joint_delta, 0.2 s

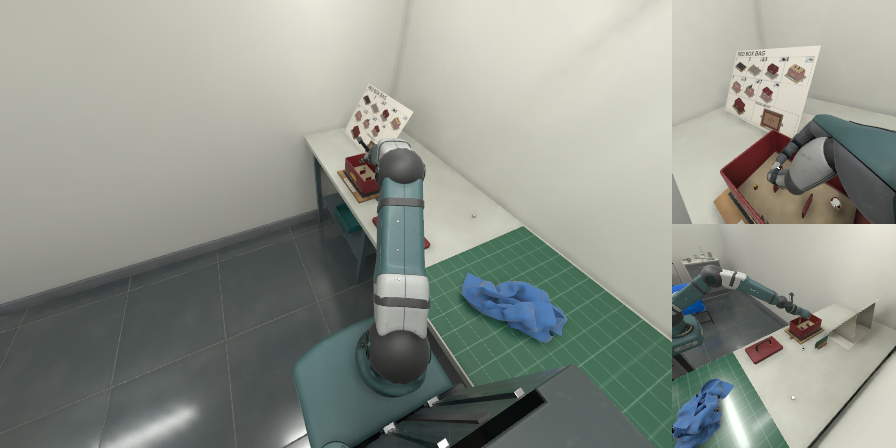R joints 27 52 71 5 59, 785 -322 124, 64 26 -72, 34 -94 -4, 4, tips 16 33 124, 16 59 126, 7 45 63. Torso joints 563. Base. Head -23 49. Camera 12 143 712, 60 -25 -76, -39 -92 0

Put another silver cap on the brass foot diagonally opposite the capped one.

R500508502489500496t500504499i500495499m500499503 B500500500
